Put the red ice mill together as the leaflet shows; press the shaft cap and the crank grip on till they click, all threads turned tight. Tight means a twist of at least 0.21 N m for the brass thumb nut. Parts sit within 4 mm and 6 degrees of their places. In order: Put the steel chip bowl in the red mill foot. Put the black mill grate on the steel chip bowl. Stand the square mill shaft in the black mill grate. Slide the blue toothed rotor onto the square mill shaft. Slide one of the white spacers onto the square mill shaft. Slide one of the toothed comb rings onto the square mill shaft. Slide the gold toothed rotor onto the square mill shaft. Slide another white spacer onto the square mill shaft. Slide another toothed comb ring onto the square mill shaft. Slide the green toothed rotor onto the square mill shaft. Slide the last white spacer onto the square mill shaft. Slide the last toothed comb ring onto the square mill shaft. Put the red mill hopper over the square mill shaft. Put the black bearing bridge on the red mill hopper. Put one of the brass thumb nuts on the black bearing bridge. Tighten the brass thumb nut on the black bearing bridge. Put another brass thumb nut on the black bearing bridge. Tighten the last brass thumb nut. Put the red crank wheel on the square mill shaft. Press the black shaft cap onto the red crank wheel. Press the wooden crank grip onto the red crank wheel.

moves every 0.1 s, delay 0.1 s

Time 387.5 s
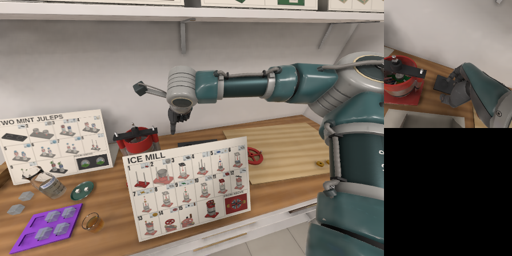C538 R477571348482598502499498600023t515520625i515573625m507543574r490540566l478539560e568520310 E486537

hold
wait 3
Rt500496501i501505501m499500506
Rt500486501i500516501m499503522
Rt500475500i503525500m497525543
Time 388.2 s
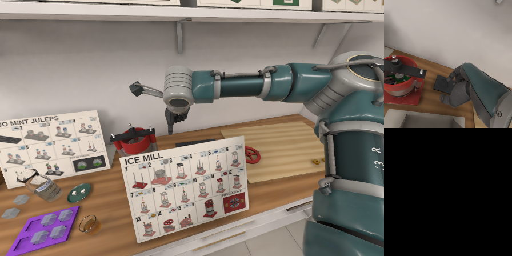C538 R476571348482598502498498600027t515518625i515577626m506543578r490540566l478539560e567520310 E486537

Rt500473498i506523499m500557544
Rt500481497i508515498m501558527
Ri506508498m503535506
Rm501514499
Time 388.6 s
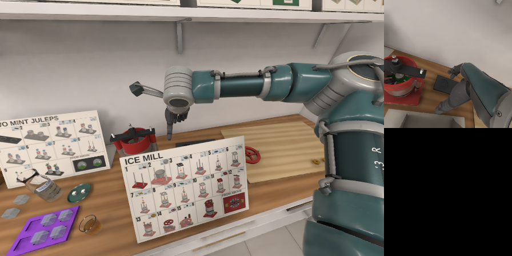C538 R476571348482598502498498600096t515490624i522603625m506599626r490540566l478539560e567520310 E486537

hold
hold
hold
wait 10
R500489499t500508501i500493501m500497500
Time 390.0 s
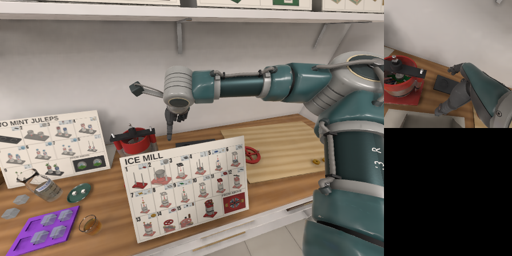C538 R476571348482598502498498600096t515488623i524606624m506606625r490540566l478539560e567520310 E486537

R503478499500501500500t500514501i500487501m500491500
R517473502500504500500t500515501i500485501m500488500
R533477505500508499500t500513500i500488500m500488500
R547487509500512499500t500513500i500488500m500488500e529502484
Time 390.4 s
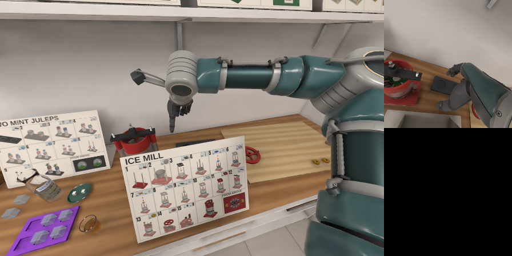C538 R480563349482598502502498600076t515503624i524591625m506596625r490540566l478539560e569518309 E486537

R554499510499513498500t500514500i500488500m500488500e532507483
R556505511499514498500t500507500i500489500m500488500e533512483
R556507511500514498500t500504500i500495500m500489500e532515483
R555506510500514498500t500502500i500497500m500495500e530516483
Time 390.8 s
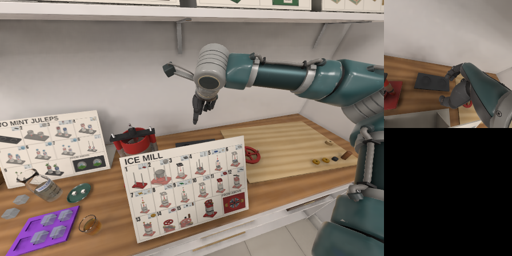C538 R502562354484599504521499598048t515516624i524577625m506581625r490540566l478539560e581521302 E486537

R556507509500514498500t500501500i500498500m500499500e529517482
R556509508499514498500t501512498i499492499m500495498r500500498l500500498e527518482
R556510507499514498500t500501500i500499500m500499500r500499500l501500500e525519481
R556511507499514498500t501510499i500496499m500494499r500500499l501500499e523519481
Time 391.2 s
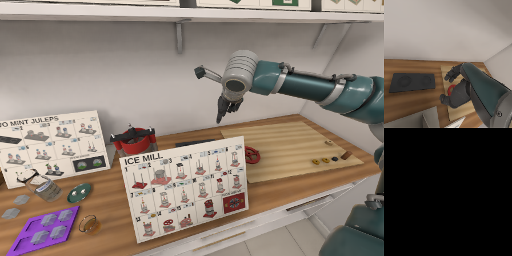C538 R526566358487599506539500592036t515522624i523572625m506575624r490540565l478539559e593528295 E486537

R555511506500514498500t499495501i501504500m500501501r500500501l500500501
R555513505500515498500
R556514504499515498500
R556515503499514498500
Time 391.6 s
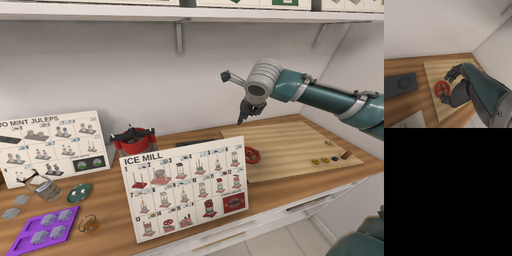C538 R549571361491599507557499582040t515519624i524574625m506575625r490540566l478539560e602536287 E486537

R555515502499514498500
R555516502499514499500
R555517501499515499500
R555517500499515499500
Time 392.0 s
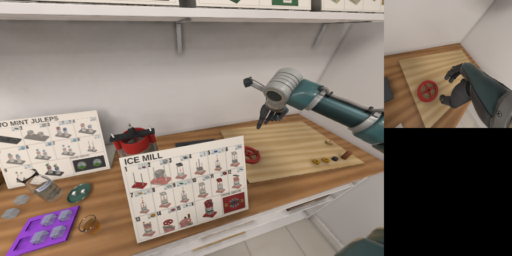C538 R572578363493600507572500569042t515518624i524575625m506575625r490540566l478539560e608545280 E486537

R554517500499515498500
R554518499499515498500
R554519498499515499500
R553520497499515499500
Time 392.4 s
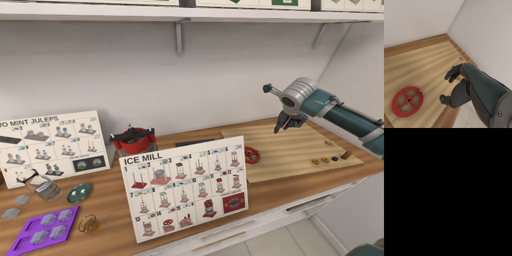C538 R595586363496600506585500552042t515518624i524575625m506575625r490540566l478539560e612551274 E486537

R553521497498515499500
R552523497498515499500
R551525497499515499500
R551526496499515499500
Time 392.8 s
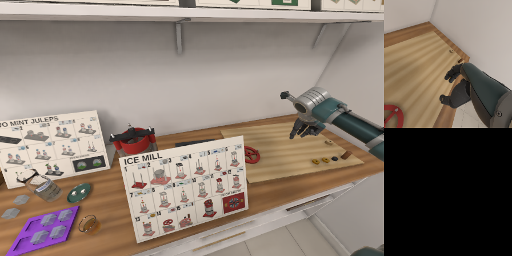C538 R617596363497600504594501533042t515518624i524575625m506575625r490540566l478539560e613554271 E486537

R550527495499515499500
R549528495499515499500
R548529495499515499500
R546530495499515499500
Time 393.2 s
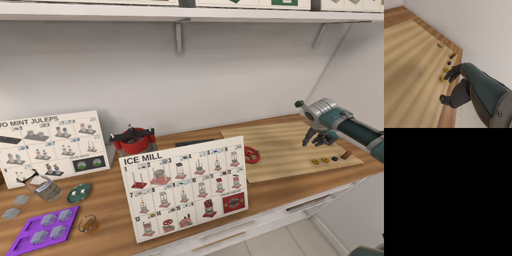C538 R638607361499600502599501512042t515518624i524575625m506575625r490540566l478539560e613555273 E486537

R543532495499514499500
R532533496499510500500
R519534497499507500500
R508531498
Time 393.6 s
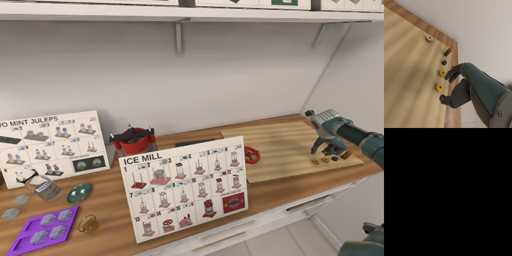C538 R654621359499600500600501495042t515518624i524575625m506575625r490540566l478539560e609555280 E486537

R502524498
R499513498
R498504498
hold
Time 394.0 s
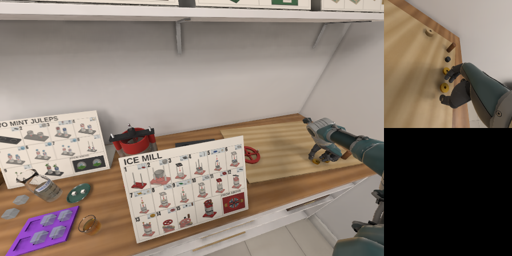C538 R656630359499600500600501493042t515518624i524575625m506575625r490540566l478539560e607557284 E486537

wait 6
R499498498
hold
hold
hold
R501503495501500499500
R503507493501500498500
